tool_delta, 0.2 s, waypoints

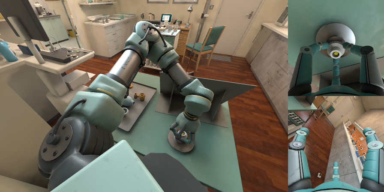R 528 314 -291, 41 7 91, 86 -37 -36, 142, tips 0 -82 147, 71 41 147, -71 41 147. L 184 494 268, 0 100 0, -98 0 18, 42, tips 0 29 146, 25 -15 146, -25 -15 146. Base. Head 50 42. Camera 548, 0 67 74, 100 0 0

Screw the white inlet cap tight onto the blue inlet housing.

R500500500500500500500 L500501499499500503486t500490496i487507495m515509494 B500501500 E500500
